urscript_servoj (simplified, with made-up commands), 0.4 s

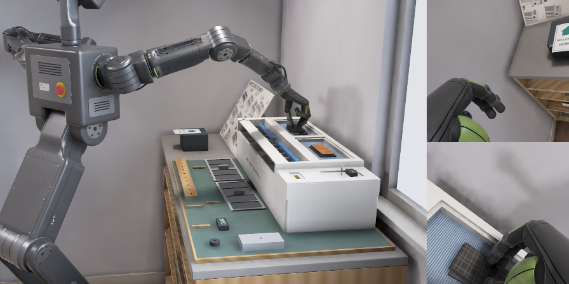R joints -63 138 27 61 94 -42 66, 623 -513 193, 1 -1 -100, 72 -70 1, 16, tips 15 32 124, 24 62 126, 6 63 125, -10 40 66, -21 39 59. L joints 124 71 -119 136 65 -69 69, 410 250 249, 1 0 -100, -100 1 -1, 47, tips 15 -16 125, 24 -78 126, 6 -78 126, -10 -40 66, -21 -39 59. Torso joints 449. Base. Camera -1101 -1438 639, 77 58 -26, 61 -80 1
right: servoj([-1.1044, 2.4066, 0.4635, 1.0722, 1.6376, -0.7327, 1.1587])
right: rq_move(213)
right: set_thumb([0.015, 0.032, 0.124])
right: set_index([0.024, 0.062, 0.126])
right: set_middle([0.006, 0.063, 0.125])
right: set_ring([-0.010, 0.040, 0.066])
right: set_little([-0.021, 0.039, 0.059])
left: servoj([2.1592, 1.2335, -2.0724, 2.3666, 1.1317, -1.2034, 1.2124])
left: rq_move(129)
left: set_thumb([0.015, -0.016, 0.125])
left: set_index([0.024, -0.078, 0.126])
left: set_middle([0.006, -0.078, 0.126])
left: set_ring([-0.010, -0.040, 0.066])
left: set_little([-0.021, -0.039, 0.059])
set_torso([0.449])
set_base([0.000, 0.000, 0.0000])

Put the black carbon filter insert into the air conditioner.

right: servoj([-1.0867, 2.4030, 0.4608, 1.0816, 1.6355, -0.7412, 1.1556])
right: rq_move(209)
right: set_thumb([0.014, 0.031, 0.125])
right: set_index([0.023, 0.062, 0.126])
right: set_ring([-0.010, 0.041, 0.066])
left: servoj([2.1606, 1.2349, -2.0720, 2.3696, 1.1317, -1.2051, 1.2132])
left: set_thumb([0.015, -0.015, 0.125])
left: set_index([0.024, -0.079, 0.126])
left: set_middle([0.006, -0.079, 0.126])
left: set_ring([-0.010, -0.041, 0.066])
set_base([0.000, 0.000, -0.0001])
